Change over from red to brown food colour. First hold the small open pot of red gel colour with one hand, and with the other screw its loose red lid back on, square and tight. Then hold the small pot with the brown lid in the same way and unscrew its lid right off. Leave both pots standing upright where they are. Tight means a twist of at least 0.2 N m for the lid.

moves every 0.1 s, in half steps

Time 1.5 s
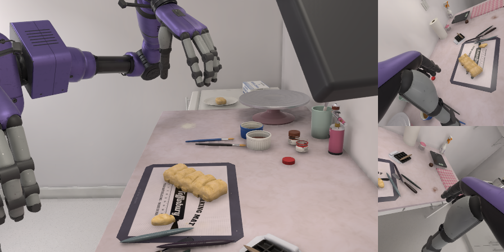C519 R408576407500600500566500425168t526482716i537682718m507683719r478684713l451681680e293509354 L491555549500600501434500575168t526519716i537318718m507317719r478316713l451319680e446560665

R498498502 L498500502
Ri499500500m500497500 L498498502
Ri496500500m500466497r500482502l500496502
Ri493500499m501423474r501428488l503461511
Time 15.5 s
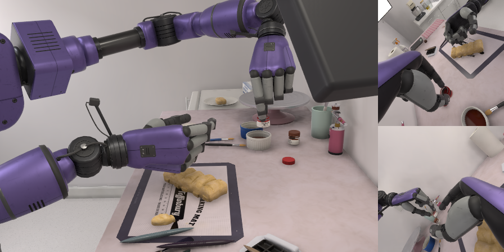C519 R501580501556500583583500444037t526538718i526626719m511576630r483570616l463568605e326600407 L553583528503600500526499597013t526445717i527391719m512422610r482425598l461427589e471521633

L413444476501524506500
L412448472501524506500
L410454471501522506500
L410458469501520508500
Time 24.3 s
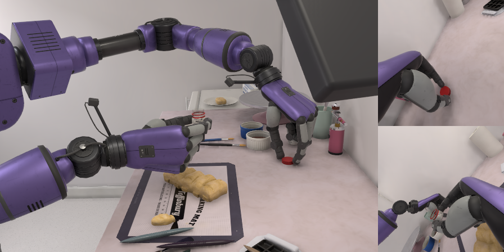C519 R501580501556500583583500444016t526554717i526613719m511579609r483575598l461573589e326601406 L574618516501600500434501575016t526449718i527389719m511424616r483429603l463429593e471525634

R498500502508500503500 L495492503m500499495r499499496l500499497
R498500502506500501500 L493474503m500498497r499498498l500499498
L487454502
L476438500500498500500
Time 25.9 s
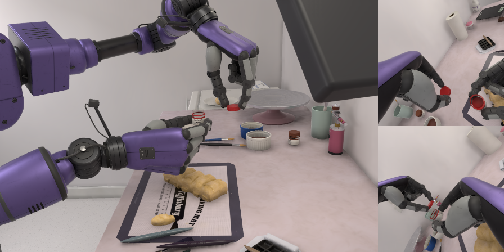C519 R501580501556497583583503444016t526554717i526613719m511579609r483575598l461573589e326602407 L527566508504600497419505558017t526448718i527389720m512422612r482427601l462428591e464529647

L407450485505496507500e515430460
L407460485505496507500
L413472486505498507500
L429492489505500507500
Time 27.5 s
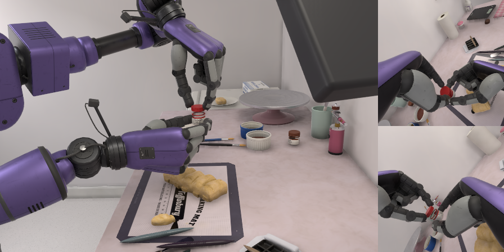C519 R501580501556498583583503444016t526554717i526613719m511579609r483575598l461573589e326602407 L503565503499600500417499556017t526448718i527389720m512422612r482427601l462428591e464522644

hold
hold
hold
hold
L498500502t499494498r500499500
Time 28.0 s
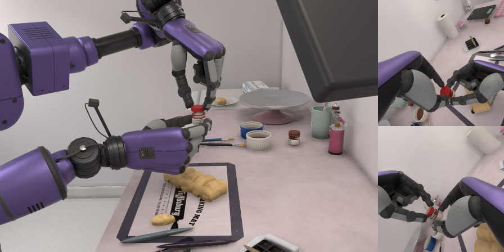C519 R501580501556498583583503444016t526554717i526613719m511579609r483575598l461573589e326602407 L503566503499600500417499555017t526448718i527389720m512422612r482427601l462428591e464522644

L498504502
hold
L497500504500504500500
L497498504500524500500
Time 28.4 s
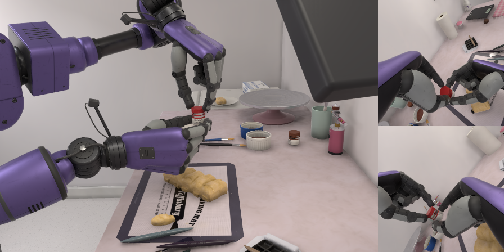C519 R501580501556498583583503444016t526554718i526613719m511579609r483575598l461573589e326602407 L503567503499600501419499559016t525448717i526389720m512422612r483426601l462428592e464523644

L497498504498544500500
L499498504498556500500
L499498504498562502500
L498498502496562501500t500496499m499500501
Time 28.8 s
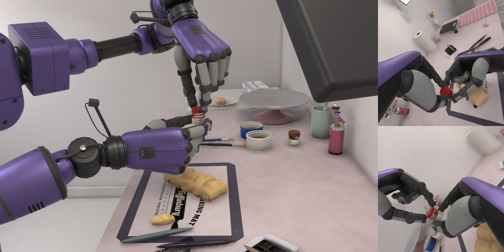C519 R501580501556498583583503444016t526554718i526613719m511579609r483575598l461573589e326602407 L503566503500600502453498588016t525447717i526389720m512422613r483426601l462428592e463529647

L499498504496562501500
L499498504496560501500
L500498502495560503500
L498500502497560504500e522448457
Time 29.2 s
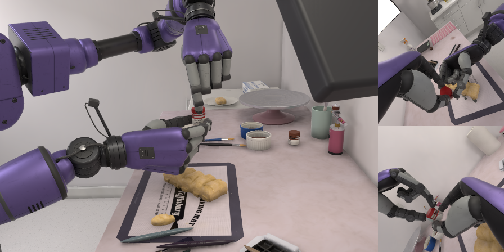C519 R501580501556498583583503444016t526554718i526613719m511579609r483575598l461573589e326602407 L503567503500600501500499600015t526447717i526389720m511422613r483426601l462428592e464528646

L500498502498562502500i501506498
L498500502498564502500m500500501
R498498502502498500500 L498498502500564502500
L498498502502566502500
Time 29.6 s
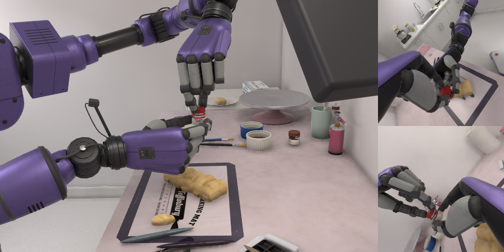C519 R501580501556497583583504444016t526554718i526613719m511579609r483575598l461573589e326602407 L503567503500600499550501587015t526447717i527390719m511422614r483426601l462428592e468518637

L498498500502570502500
L496500499502576500500
L496500499504582501500
L496500501506590499500e540444339
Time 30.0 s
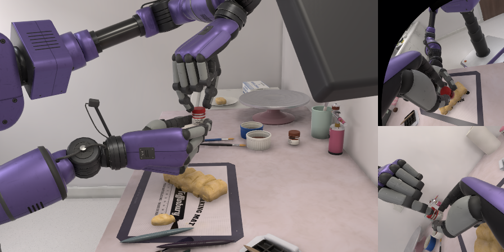C519 R501580501556497583583504444016t526554717i526613719m511579609r483575598l461573589e326601407 L503567503499600497591502541014t526447717i527390719m511422614r483426601l462428592e474506619

L496500499506590499500
L496500499506576499500
L496500499509556498500e512464380
L496498499509528498500
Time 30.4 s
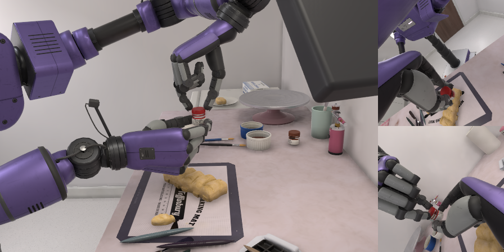C519 R501581501556497583583504445016t526554717i526613719m511579609r483575598l461573589e326601407 L502567503498600497599501490014t526447717i527390719m511422614r483426601l462428592e478499599

R497496504 L496498501
hold
hold
L498500502t500498500i500503500
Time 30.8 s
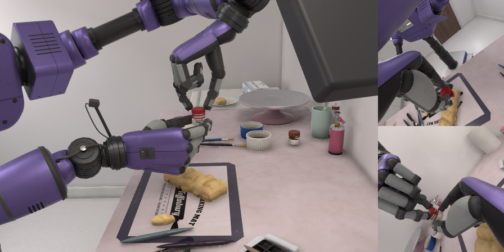C519 R501581501556497583583504445016t526554717i526613719m511579609r483575598l461573589e326601407 L503567503499600500599501490014t526447717i527390719m511422614r483426601l462428592e478497596

Rt505532490 Lt500499500i500501500
Lt500501500i500499500l500500501
Lt500503500i500498500l500500501
Lt500504500i500496500l501500500
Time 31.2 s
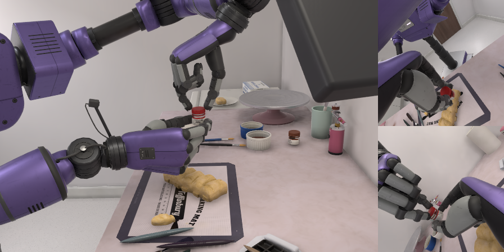C519 R501580501555497583583504445016t527554718i526613719m511579609r483575598l461573589e326601407 L503567503499600500599501490017t526448717i527389719m511422614r483426601l461428592e478497596

Lt500506500i500494500m500501502r500501501l501501501
Lt500510500i499490500m500501508r500502507l501503505
Lm500501509r500502508l500501505
Lm500499507r500500506l500500506
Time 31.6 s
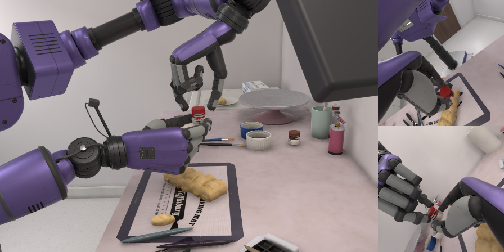C519 R501580501555497583583504445016t527554718i526613719m511579609r483575598l461573589e326601407 L503567503499600500599501490031t525458717i527378719m511424622r483428608l462430597e478497596

Lt501501501m500500504r500500504l500499505
L497496504500494500500m500500504r500500504l501500503
L497498504500474500500m499500504r500500504l501501502
L499500504500454500500m499500504r500501503l501501502
